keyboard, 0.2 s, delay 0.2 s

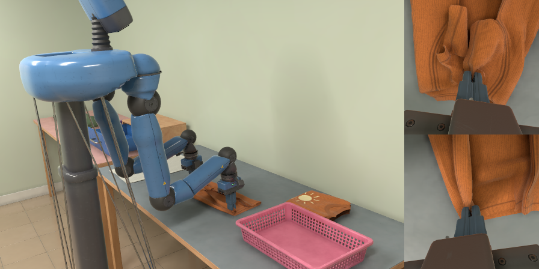R 79 727 1554, 3 100 2, 79 -4 61, 3. L -81 712 1833, 6 100 5, -79 8 -61, 4. Base. Camera 759, -2 25 97, 100 6 0

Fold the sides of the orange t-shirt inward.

R> d1 f3 z2 L> d8 f2 w5 z2
